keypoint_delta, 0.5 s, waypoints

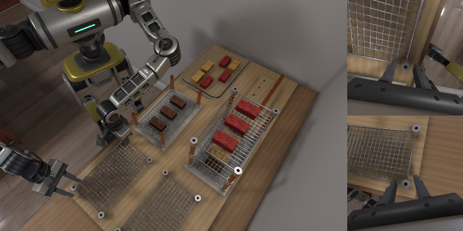R -376 785 183, 48 87 -14, -27 0 -96, 42. L -223 788 380, 0 100 0, -79 0 62, 42. Base. Camera 828, -1 85 53, 100 1 0

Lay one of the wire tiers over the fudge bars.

R500500500489500461511500538 L499499501529501477473500521 B500500500
